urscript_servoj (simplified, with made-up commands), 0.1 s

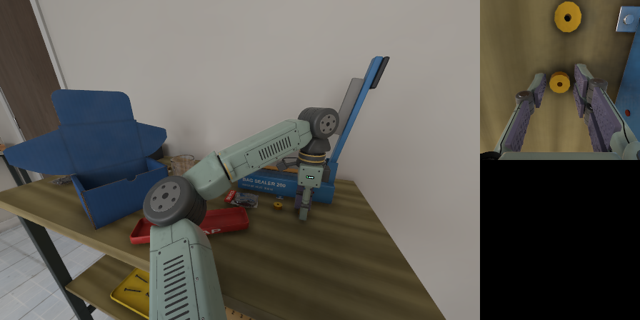R joints -39 113 64 95 63 112 -146, 659 -105 1093, 0 0 -100, 99 -17 0, 37. Torso joints 615. Base. Camera 248 15 1386, 93 15 -35, 16 -99 0
servoj([-0.6857, 1.9705, 1.1104, 1.6506, 1.0980, 1.9556, -2.5544])
rq_move(177)
set_torso([0.615])
set_base([0.000, 0.000, 0.0000])

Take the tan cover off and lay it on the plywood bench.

servoj([-0.6832, 1.9775, 1.1068, 1.6403, 1.0939, 1.9615, -2.5515])
